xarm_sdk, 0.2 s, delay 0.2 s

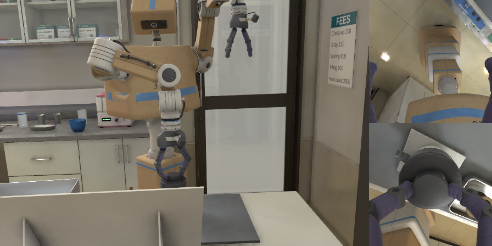R 432 -319 129, 0 0 -100, -36 -93 0, 36, tips 0 -27 146, 0 26 146. L 391 96 494, 2 0 -100, 0 -100 0, 126, tips 0 75 146, 0 -74 147. Base. Camera 1151 -974 496, -70 69 -20, 71 70 -3
right.set_servo_cartesian([432.0, -319.3, 128.8, -179.9, 0.1, -20.9])
right.set_gripper_position(244)
right.move_thumb(0.0, -27.1, 145.5)
right.move_index(0.0, 25.7, 145.8)
left.set_servo_cartesian([391.1, 95.5, 494.0, 179.8, -1.2, 0.0])
left.set_gripper_position(850)
left.move_thumb(0.0, 74.5, 146.0)
left.move_index(0.0, -74.1, 146.5)
base.move(0.0, 0.0, 0.0)

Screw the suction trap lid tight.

right.set_servo_cartesian([432.1, -320.0, 127.0, -180.4, 0.4, -73.5])
right.set_gripper_position(143)
right.move_thumb(0.0, -2.6, 136.6)
right.move_index(0.0, -7.4, 131.8)
left.set_servo_cartesian([391.9, 95.6, 493.5, 179.8, -1.1, 0.0])
base.move(0.1, 0.0, 0.0)
